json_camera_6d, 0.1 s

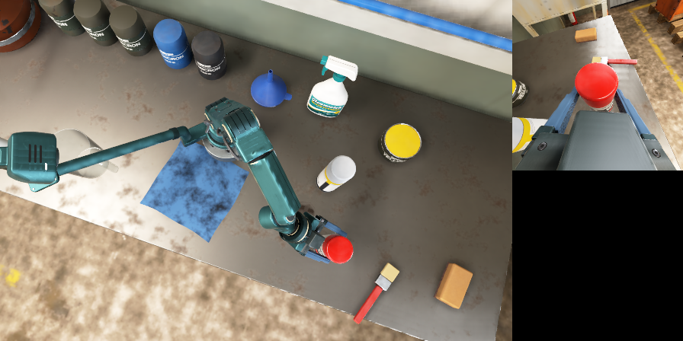R 190 186 835, 67 40 62, -53 84 4, 66. Camera 1913, 1 -21 -98
{"arm": {"position": [0.190, 0.186, 0.835], "rotation": [0.512, 0.359, -0.781, -0.534, 0.845, 0.039], "gripper": 0.066}}

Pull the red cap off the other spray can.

{"arm": {"position": [0.191, 0.186, 0.835], "rotation": [0.508, 0.367, -0.780, -0.531, 0.846, 0.052], "gripper": 0.080}}
